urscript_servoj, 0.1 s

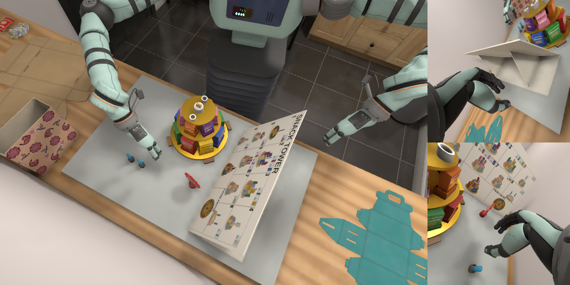R joints 65 63 -59 84 115 -61 -11, 574 -230 150, 0 0 -100, 58 82 0, 39, tips 13 13 105, 20 65 105, 6 65 105. L joints 69 95 -62 116 119 -54 4, 460 289 240, 0 0 -100, -71 71 0, 25, tips 12 -21 104, 20 -58 105, 5 -58 105. Torso joints 265. Base. Camera 831 -9 825, -43 -5 -90, -20 98 4
servoj([1.1385, 1.0956, -1.0232, 1.4626, 2.0083, -1.0639, -0.1914]) # right
rq_move(131) # right
set_thumb([0.013, 0.013, 0.105]) # right
set_index([0.020, 0.065, 0.105]) # right
set_middle([0.006, 0.065, 0.105]) # right
servoj([1.1989, 1.6525, -1.0893, 2.0171, 2.0760, -0.9408, 0.0769]) # left
rq_move(177) # left
set_thumb([0.012, -0.021, 0.104]) # left
set_index([0.020, -0.058, 0.105]) # left
set_middle([0.005, -0.058, 0.105]) # left
set_torso([0.265])
set_base([0.000, 0.000, 0.0000])

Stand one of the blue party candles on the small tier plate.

servoj([1.0848, 1.1107, -1.0179, 1.3982, 1.9599, -0.9964, -0.1797]) # right
set_middle([0.006, 0.066, 0.105]) # right
servoj([1.1984, 1.6520, -1.0896, 2.0160, 2.0766, -0.9406, 0.0757]) # left
set_middle([0.005, -0.059, 0.105]) # left
set_base([0.000, 0.000, 0.0002])
